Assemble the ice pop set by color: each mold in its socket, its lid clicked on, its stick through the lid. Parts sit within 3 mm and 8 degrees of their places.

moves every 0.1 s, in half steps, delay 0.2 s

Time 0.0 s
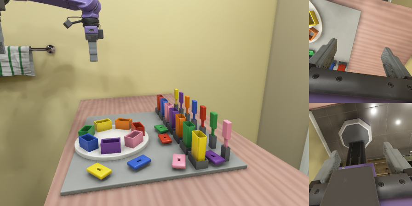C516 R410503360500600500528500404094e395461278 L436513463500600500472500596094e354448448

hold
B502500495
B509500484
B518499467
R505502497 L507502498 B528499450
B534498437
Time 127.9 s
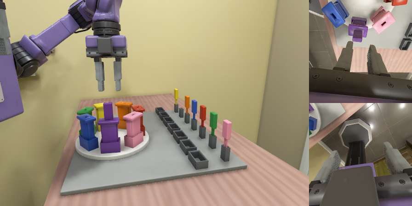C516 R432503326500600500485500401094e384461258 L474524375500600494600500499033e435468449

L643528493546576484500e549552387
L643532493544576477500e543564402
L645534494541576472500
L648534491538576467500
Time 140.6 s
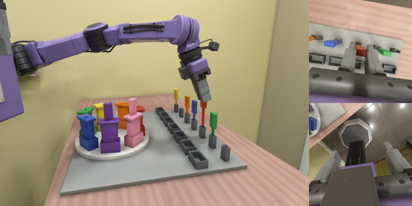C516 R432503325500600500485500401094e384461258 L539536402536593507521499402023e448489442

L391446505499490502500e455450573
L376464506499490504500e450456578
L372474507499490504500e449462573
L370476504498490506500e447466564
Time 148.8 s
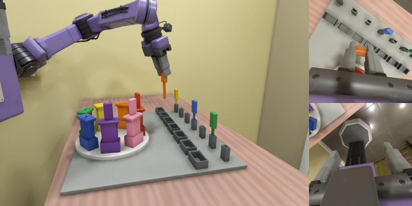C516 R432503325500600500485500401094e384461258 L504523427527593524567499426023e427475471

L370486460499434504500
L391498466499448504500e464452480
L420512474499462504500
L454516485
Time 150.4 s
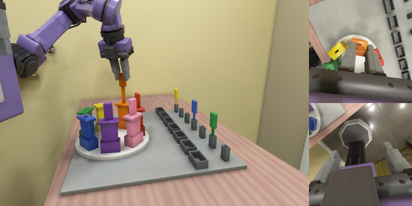C516 R432503325500600500485500401094e384461258 L473530417511594532595500469023e420464467

L500554500e520522503
L500532500500500500500e510512501
Le504506501
hold
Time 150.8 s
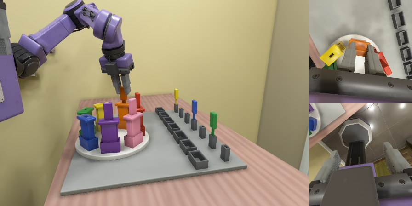C516 R432503325500600500485500401094e384461257 L473540417511594532595500469023e423468468

hold
hold
L500500500500500500510
hold
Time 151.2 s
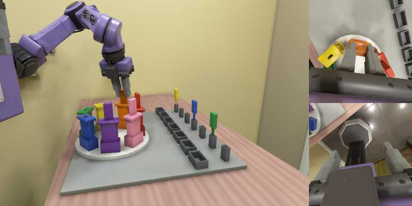C516 R432503325500600500485500401094e384461258 L473540417511594532595500469023e423468468

hold
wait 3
L500478500
L499454502
L505420505500504500500
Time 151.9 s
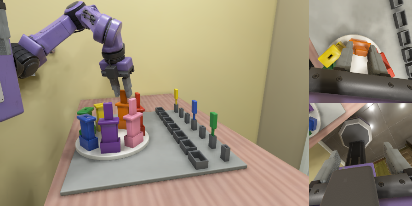C516 R432503325500600500485500401094e384461258 L473540417511594532595500469033e423468468

L513404514500510500500e473482507
L536416537500522500500
L558444559502534501503
L576480579502544501500
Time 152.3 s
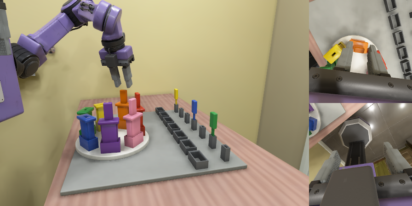C516 R432503325500600500485500401094e384461258 L474527418512594532594499466033e419465469

L585502585502548501500
L585518585501548498500
L583524585502546499500
L581528584503546497500e501570542
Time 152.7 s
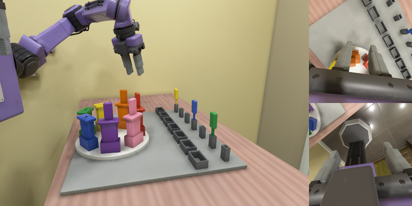C516 R432503325500600500485500401094e384461257 L487523431519594528582500443036e419474478

L581530582503548497500e503566534
L583530583501548496500
L583530583501548498500
L583530583501548498500
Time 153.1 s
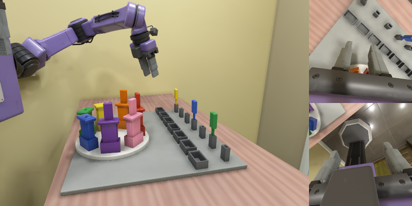C516 R432503325500600500485500401094e384461257 L501528445527594523564500423036e419485484

L582532580501548496500
L580532580501546496500
L576534577501544496500
L562538562501536498500
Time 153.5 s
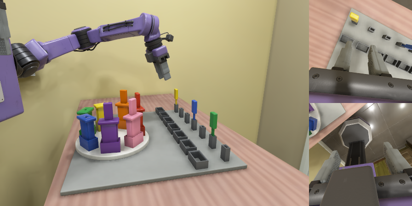C516 R432503325500600500485500401094e384461257 L515533459533594514539500408036e421491485

L546540546501526498500
L527530522
L512514508
hold
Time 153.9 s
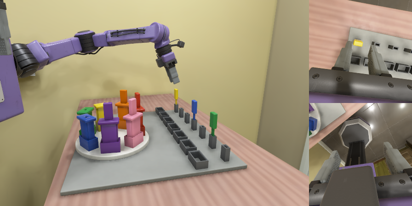C516 R432503326500600500485500401094e384461257 L525540470535593507520500402036e424494484

hold
hold
L500522500499502498500
L502542501
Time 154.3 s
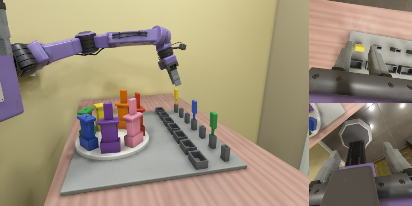C516 R432503325500600500485500401094e384461258 L526540470536593507519500402036e424494484

L500558500
L500552500e501518504
L500538500e503518503
L500522500
